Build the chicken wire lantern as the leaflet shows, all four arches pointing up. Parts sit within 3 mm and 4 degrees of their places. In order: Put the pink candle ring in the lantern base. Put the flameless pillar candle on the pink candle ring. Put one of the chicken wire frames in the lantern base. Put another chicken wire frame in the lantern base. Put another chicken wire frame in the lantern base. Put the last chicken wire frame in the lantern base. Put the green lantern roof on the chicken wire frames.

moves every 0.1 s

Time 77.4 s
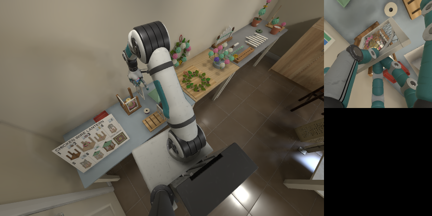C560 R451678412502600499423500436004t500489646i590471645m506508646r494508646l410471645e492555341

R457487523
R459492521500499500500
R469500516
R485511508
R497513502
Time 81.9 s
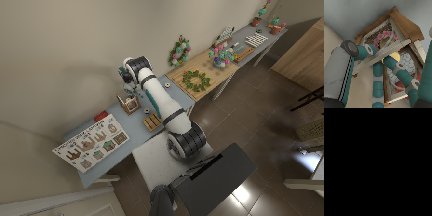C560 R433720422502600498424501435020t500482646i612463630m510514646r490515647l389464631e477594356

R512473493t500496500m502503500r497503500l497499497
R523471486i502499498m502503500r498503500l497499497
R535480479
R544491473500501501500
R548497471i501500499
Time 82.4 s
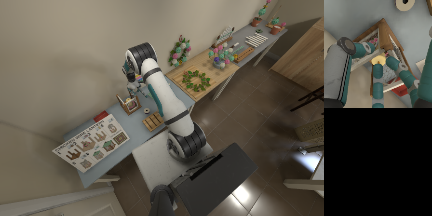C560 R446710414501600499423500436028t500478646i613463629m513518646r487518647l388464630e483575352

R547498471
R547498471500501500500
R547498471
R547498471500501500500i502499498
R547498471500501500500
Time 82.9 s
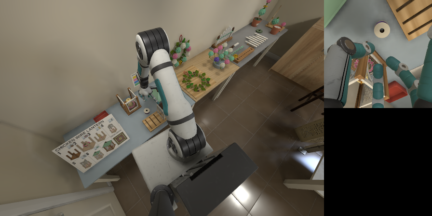C560 R471709398500600500422500437028t500478646i611464631m513518646r487518647l388464630e494561348

R547498472
R547498472500501500500i501500499
R545500472
R541502474500501500500
R528509483
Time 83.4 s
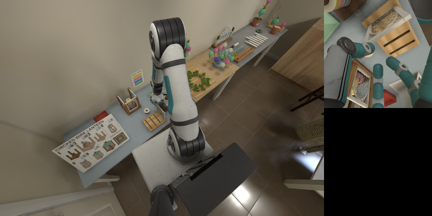C560 R494709383499600500421500438028t500478646i613463629m513518646r487518647l388464630e506552345

R514514492
R505511497
hold
hold
hold
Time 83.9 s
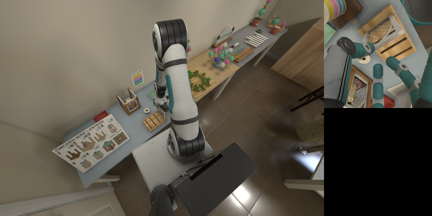C560 R498713381500600500421500438028t500478646i613463629m513518646r487518647l388464630e507555348

hold
hold
R499500499
hold
hold
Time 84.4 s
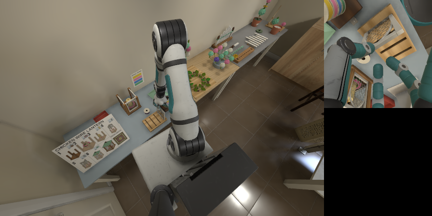C560 R498713381500600500421500438028t500478646i613463629m513518646r487518647l388464630e507555348

R501499500
hold
R501500499
R501504499
R501510499t500501500m499499500r501498500l499499499
R500516499t500505500m497496500r502496500
R500520499t500505498i498500501m497497498r503496498l500500499
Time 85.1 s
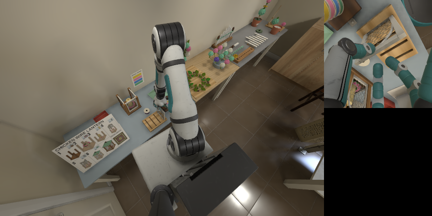C560 R498719381500600500421500438023t500480646i613463629m512516646r488516647l388463630e506558351

R501518499t500501500i499500500m500499500r501499500l499500499
R501513499t500502500m499498500r502498500
R501507500t500502501i501500499m499498501r502497501
R501503499t500504501m498497501
Rt500504500m497497500r503496500
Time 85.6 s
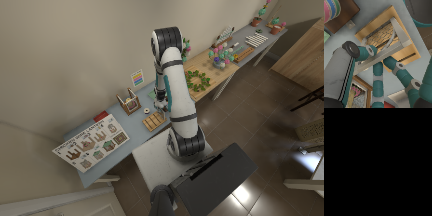C560 R498724381500600500421500438016t500484647i612464629m510513647r491512647l387463629e505563354

R500500500t500505500m497496500r503495500
Rt500505500m497496500r503495500
Rt500505500m497496500r504495500
R501499499t500500499m497496500r501499499
Rt500499499
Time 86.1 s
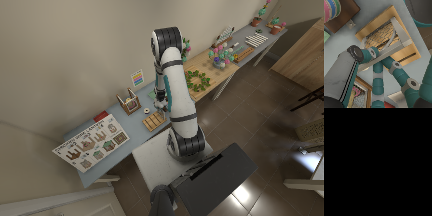C560 R498724381500600500421500438008t500488647i613464629m507510648r493509648l387463629e505563354

Rt500510495i499500501m495493495r506491494l502501502
R501498499t500519490i497501503m491488490r511486490l506502505
R501491499t500523485i495502504m488484486r514482486
R501483499i494502505l506502505
R501479499t500521486i494502505l506502505
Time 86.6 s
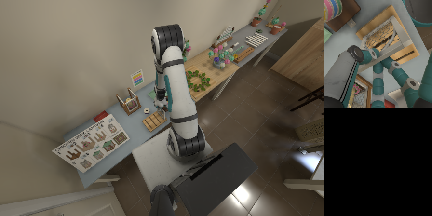C560 R498720381500600500421500438004t500490646i608465633m506508647r494508647l393465634e506561352

R501480499i494502505l506502505
R500487499i494502504l506502504
R500495500i494502504l506502504
Ri494502504l506502504
Ri494502504l507502504
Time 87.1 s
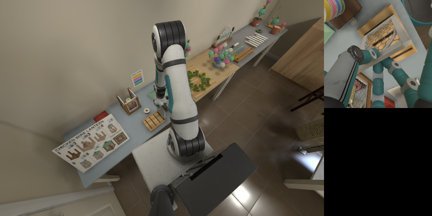C560 R498715381500600500421500438004t500490646i599468639m506508647r495508647l402468641e507556349

R501498499i494502503m488485487l507502504
R501490499i494502503
R500479500i495501503l505502502
R498465501500502500500
R494454502500504500500i497501502r513482485l503501501
